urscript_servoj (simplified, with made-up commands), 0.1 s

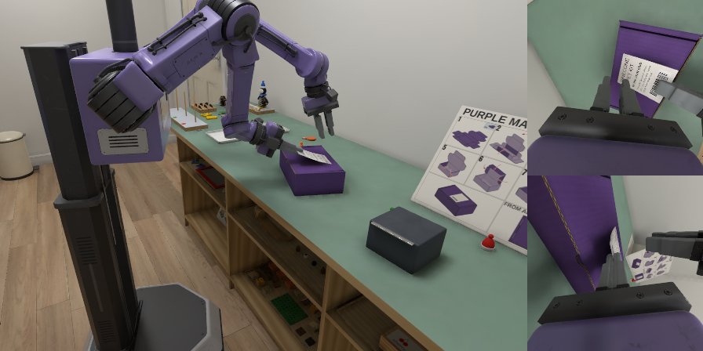R joints 129 -8 40 119 19 85 35, 515 -17 910, 91 -4 -41, 41 -2 91, 0. L joints 134 -15 28 71 -8 -57 144, 602 -19 964, 29 -1 -96, -96 5 -29, 20. Torso joints 705. Base. Camera 225 -967 1274, 17 89 -42, 98 -18 1
right: servoj([2.2459, -0.1446, 0.6979, 2.0761, 0.3273, 1.4751, 0.6083])
right: rq_move(254)
left: servoj([2.3425, -0.2669, 0.4811, 1.2445, -0.1340, -0.9895, 2.5139])
left: rq_move(201)
set_torso([0.705])
set_base([0.000, 0.000, 0.0000])

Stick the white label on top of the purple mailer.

right: servoj([2.2054, -0.1003, 0.7063, 2.0542, 0.3737, 1.3997, 0.5754])
right: rq_move(242)
left: servoj([2.2411, -0.3220, 0.4143, 1.1882, -0.1807, -0.8742, 2.5054])
set_base([0.000, 0.000, -0.0002])
